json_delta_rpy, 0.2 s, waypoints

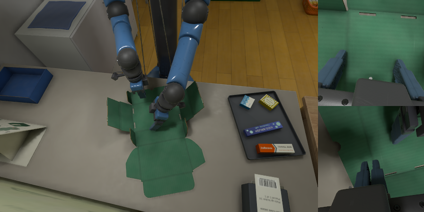R 501 -44 69, 4 6 -100, 98 20 5, 8. L 599 13 20, 7 -45 -89, -99 -15 0, 87. Base. Camera 911 143 719, -47 -14 -87, -11 99 -9

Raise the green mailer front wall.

{"right": {"position": {"x": 7.7, "y": -9.3, "z": 27.6}, "rotation": {"roll": 0.6, "pitch": -2.6, "yaw": 4.0}, "grip": 0.51}, "left": {"position": {"x": -2.8, "y": -0.6, "z": 5.6}, "rotation": {"roll": 0.1, "pitch": 0.1, "yaw": -0.1}}}
